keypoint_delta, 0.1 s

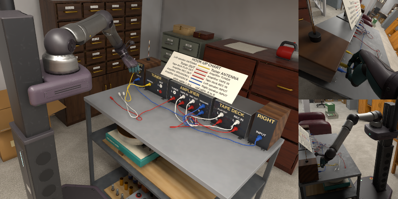R -55 601 1525, 20 96 19, 69 0 -73, 0, tips 15 41 106, 19 54 109, 7 45 63, -10 42 56, -22 42 51. Base. Camera 697, 3 46 89, 100 -6 0

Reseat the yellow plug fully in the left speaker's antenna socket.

R507496506496499506502499500t508525478i507472476m500500500r500500500l500500500
